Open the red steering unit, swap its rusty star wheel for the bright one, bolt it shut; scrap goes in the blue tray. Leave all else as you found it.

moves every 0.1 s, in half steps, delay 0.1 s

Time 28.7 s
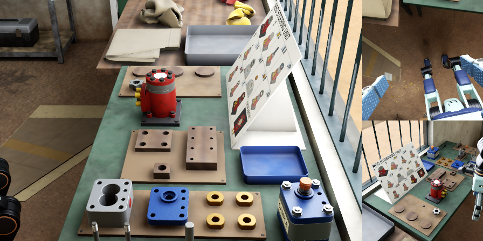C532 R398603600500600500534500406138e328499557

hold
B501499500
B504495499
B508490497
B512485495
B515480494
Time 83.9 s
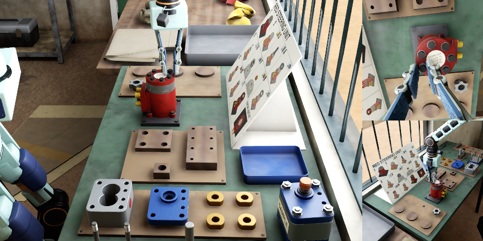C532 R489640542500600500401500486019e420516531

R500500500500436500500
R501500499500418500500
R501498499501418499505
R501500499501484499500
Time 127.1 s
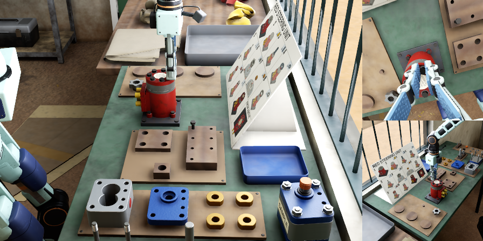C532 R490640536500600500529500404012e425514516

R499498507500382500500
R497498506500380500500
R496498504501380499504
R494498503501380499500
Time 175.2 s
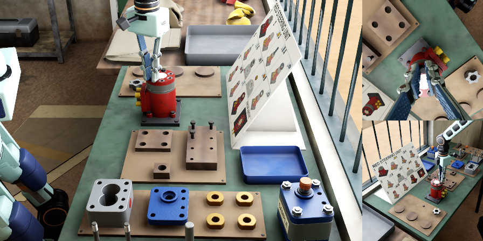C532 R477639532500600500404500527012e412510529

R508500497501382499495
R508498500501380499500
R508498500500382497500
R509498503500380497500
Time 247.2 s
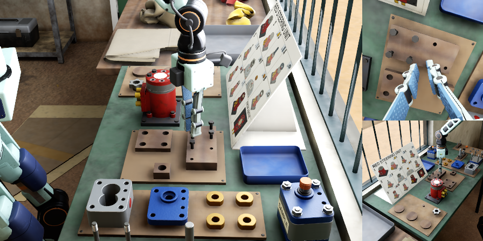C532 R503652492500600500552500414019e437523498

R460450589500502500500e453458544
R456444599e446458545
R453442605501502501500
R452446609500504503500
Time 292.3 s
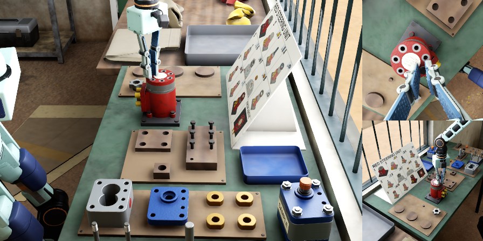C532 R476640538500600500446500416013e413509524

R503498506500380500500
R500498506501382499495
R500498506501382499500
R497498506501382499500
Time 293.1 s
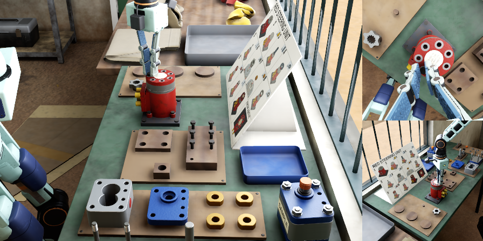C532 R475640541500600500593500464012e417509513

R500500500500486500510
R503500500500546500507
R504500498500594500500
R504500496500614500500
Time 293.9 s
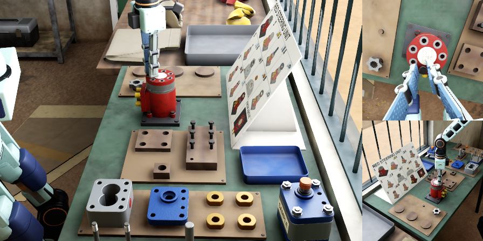C532 R476639540500600500515500401019e415509520

R498502493500618500500
R497500494499620501500
R496500496499604501489e487504529
R500500500499518499500
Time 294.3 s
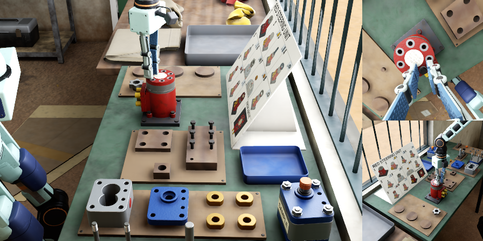C532 R476640538500600500442500419019e413509525

R502500504499430499500
R503498506500390500500
R503498506501380501500
R500498506503382500495
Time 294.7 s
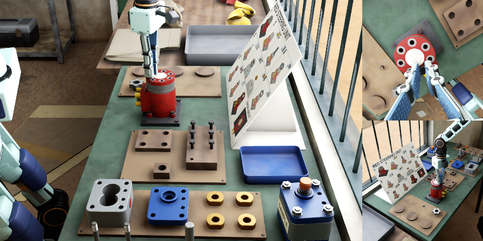C532 R476640539500600500487499401012e414509522

R500498506501382499500
R497498506501384499500
R497498506500382500500
R496498504500382500500
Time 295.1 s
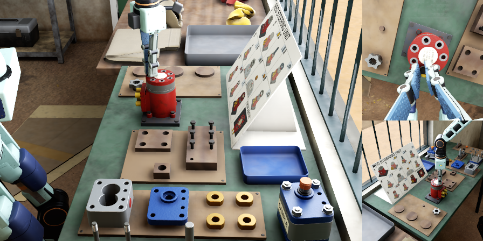C532 R476640541500600500569500428012e416509516

R496498502500388500500
R497498500500430500500
R500500500501484501510
R503500500501548501507
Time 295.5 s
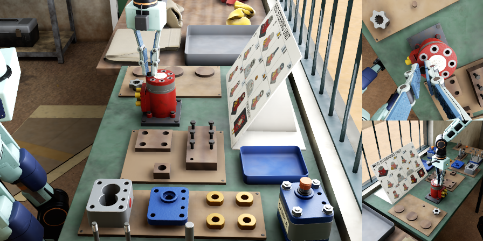C532 R475640541500600500599500483012e417509513

R504500498500596500500
R504500498500614500500
R504500496500616500500
R504500493500620500500
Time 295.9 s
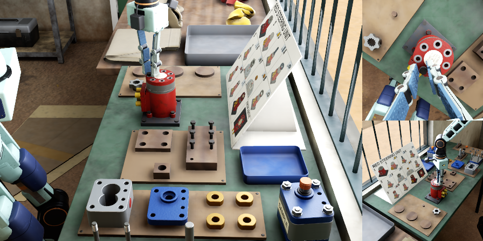C532 R476639541500600500565500424019e416509518

R501500493499618501500
R500500494499620501500
R500502494500618500500
R497502494500618500500
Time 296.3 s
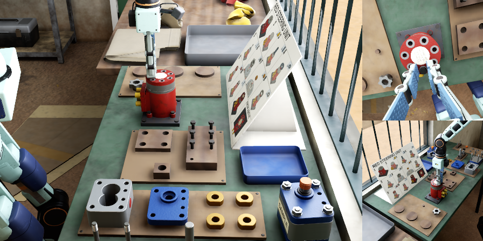C532 R476639539500600500481500402019e414509522

R497500494500600500489
R499500499500520500500
R503500503500430500500
R503500506500388500500
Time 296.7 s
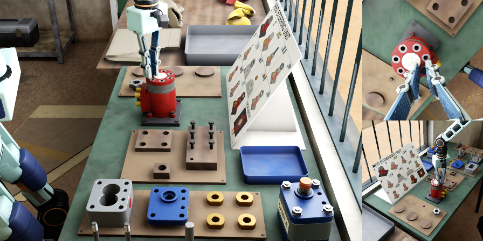C532 R476640538500600500446500416013e413509523

R502498507500380500500
R500498506501380499495
R500498506501380499500
R497498506501384499500
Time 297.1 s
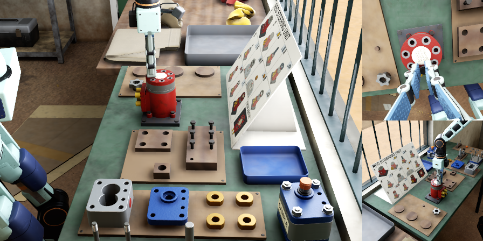C532 R476640540500600500541500409012e415509518

R496498504500380500500
R496498504500382500500
R496500502500392500500
R497500500500432500500
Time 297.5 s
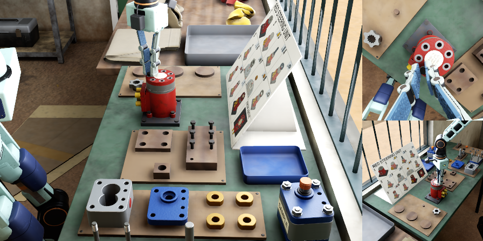C532 R475640541500600500596500473012e417509513

R500500500500474500500
hold
hold
R504500498500550500510
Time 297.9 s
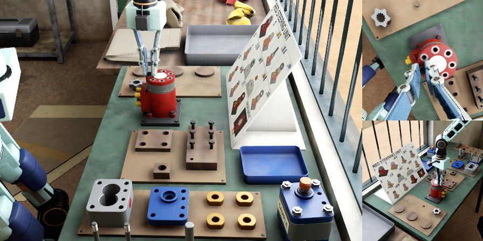C532 R475640541500600500599500484012e417509513

R506500497500600500507
R506500497500618500500
R504500496500618500500
R503500494500620500500e489500529
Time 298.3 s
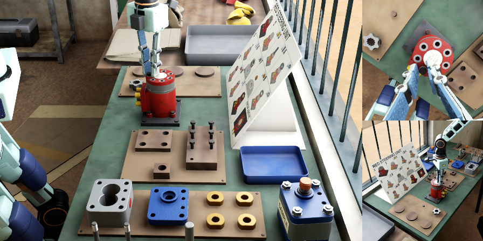C532 R476640540500600500557500418019e416509517

R503500494500620500500
R500500494500620500500
R498500493500618500500
R497500494500616500500
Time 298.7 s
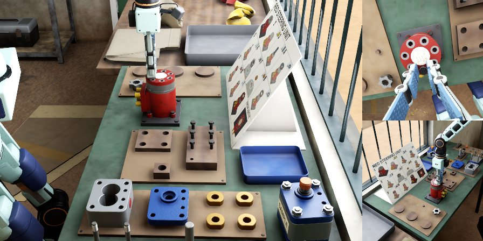C532 R476640539500600500471500404019e413509523

R496500496500602500489
R499500499500520500500
R503500503500430500500
R504500504500388500500
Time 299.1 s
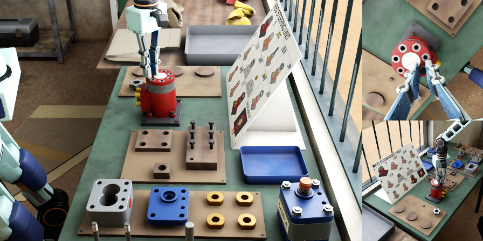C532 R476640539500600500446500416013e413509523

R503500506500382500500
R502500507500380500495
R500500506500382500500
R497500506501380499500
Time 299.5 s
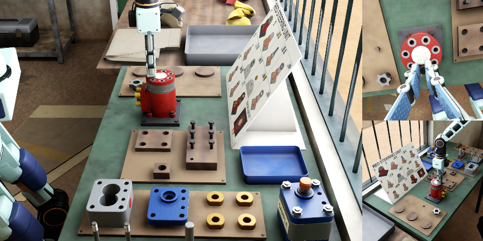C532 R476640540500600500531500405012e415509518

R497500506501382499500
R496500504500382500500
R496500502500390500500
R499500501500432500500
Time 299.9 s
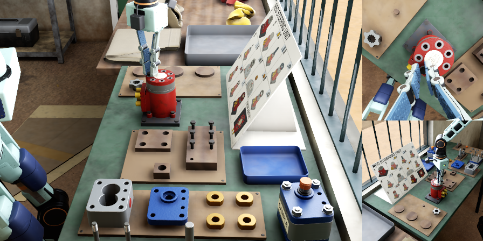C532 R475640541500600500594500465012e417509513

R500500500500486500510
R503500500500546500507
R504500498500594500500
R506500497501616501500
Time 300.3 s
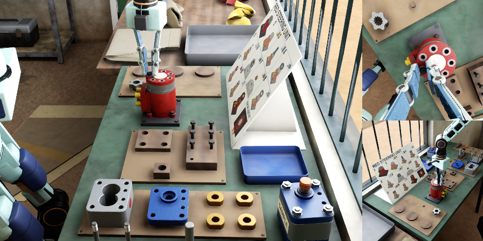C532 R475639541500600500591500459019e416509515

R504500496501618501500
R503502494500620500500
R501502496500618500500
R500500494500618500500e488502530
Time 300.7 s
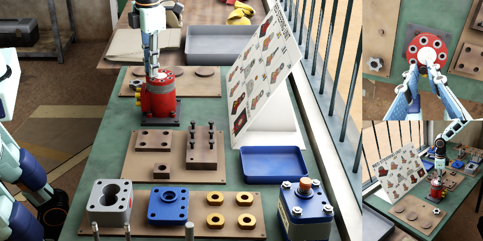C532 R476640540500600500526500403019e415509519

R498500493499618501500
R497500494499618501500
R498500496500604500489
R500500500500518500500
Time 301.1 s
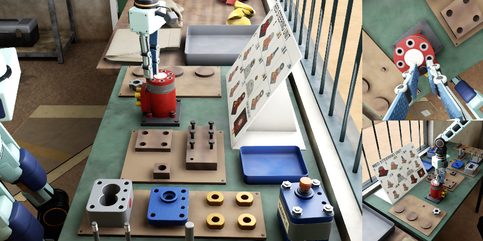C532 R476640538500600500435500424019e412509525

R503500503500430500500
R503500506500390500500
R503500506501382499500
R502500507501378499495
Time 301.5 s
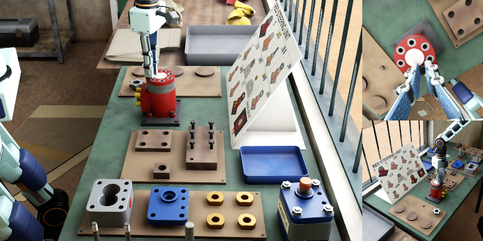C532 R476640539500600500486500401012e414509521

R500500506501380499500
R497500506500384500500
R497500506500382500500
R496500504500380500500
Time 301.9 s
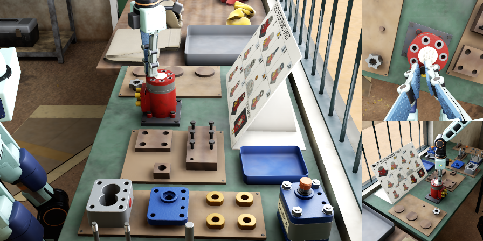C532 R476640541500600499569500428012e416509516

R496500502503392500500
R497500500501432501500
R500500500500482500510
R503500500500546500507
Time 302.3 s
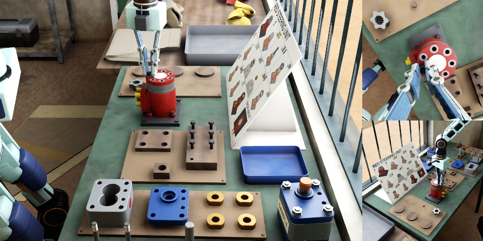C532 R475640541500600500599500483012e417509513

R504500498500594500500
R506500497500614500500
R504500496500620500500
R503500494500620500500
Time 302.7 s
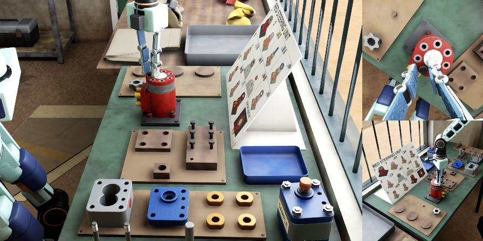C532 R476640540500600500557500418021e416509517

R503500494500620500500
R500500494500616500500
R498500493500620503500
R497502494500618503500
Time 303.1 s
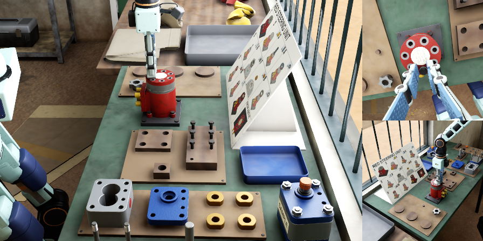C532 R476639539500600500471500404019e414509522

R498502496500604500489
R500500500499518499500
R503498503499428499500
R503498506500388500500
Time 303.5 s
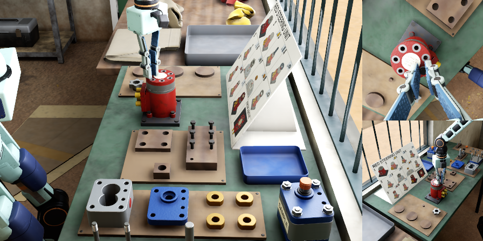C532 R476640538500600500446500416013e413509523

R502498507501380499500
R500498506501382499495
R500498506500382500500
R497498506501382501500
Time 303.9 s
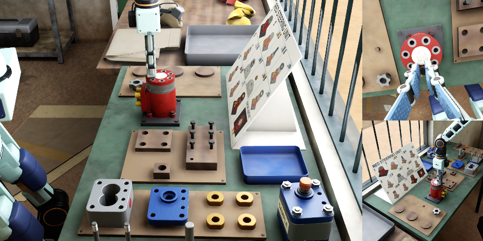C532 R476640540500600500542500409012e415509518

R496498504501382501500
R494498503500380500500
R496498502500388500500
R497498500500430500500
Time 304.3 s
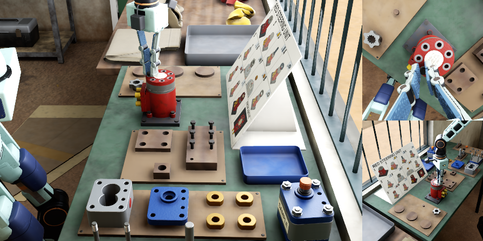C532 R475640541500600500594500465012e417509513

hold
hold
R501498499500500500500
hold
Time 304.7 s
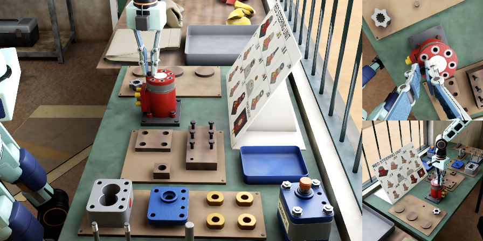C532 R475640541500600500599500484012e417509512

hold
R504498498500550500510
R506498497500600500507
R506500497500620500500e490500531
R504502496500620500500
